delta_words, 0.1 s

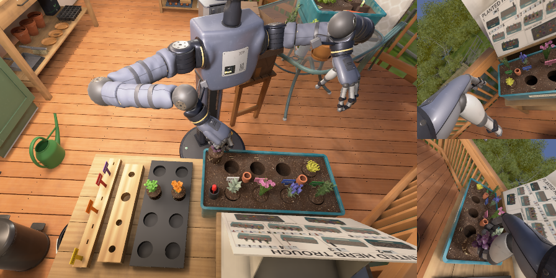R 54 620 416, 0 100 0, 94 0 -35, 33, tips 15 22 124, 24 68 125, 6 73 125, -10 43 56, -22 42 50. L 440 508 547, 0 100 0, -41 0 91, 96, tips 15 12 123, 21 -106 124, 4 -106 125, -13 -107 122, -28 -104 102. Base. Camera 1699, 3 82 57, 100 -4 0

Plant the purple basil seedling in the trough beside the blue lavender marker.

R right 54 up 2 near 4 tipaway 0 close 15t501518496i499491498m500490497r500500500l501499501 L right 0 tipaway 0 B500500500
